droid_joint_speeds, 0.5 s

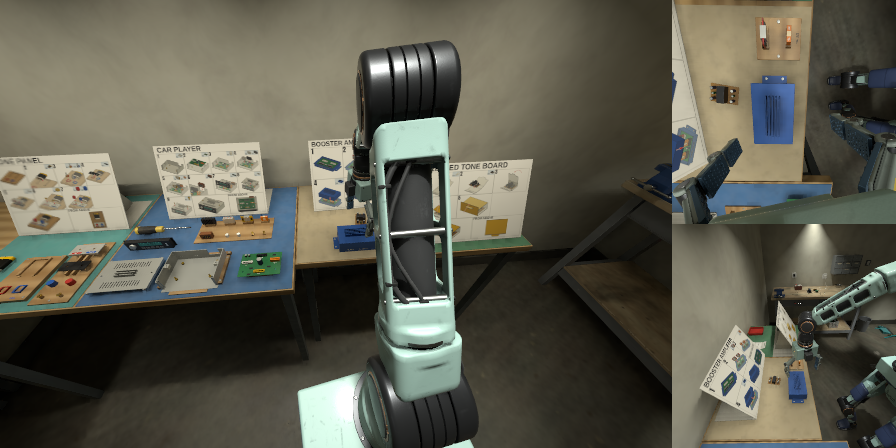R joints 2 30 -12 97 7 54 66, 528 -98 135, 0 0 -100, -99 -13 0, 138. Torso joints 377. Base. Head -14 44. Camera 0 115 665, 70 -18 -69, -24 -97 0

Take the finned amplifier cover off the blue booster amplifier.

[-0.05, 0.17, -0.09, -0.16, 0.10, 0.01, 0.43, 0.00, 0.000, 0.000, 0.000, 0.000, 0.00, 0.00]
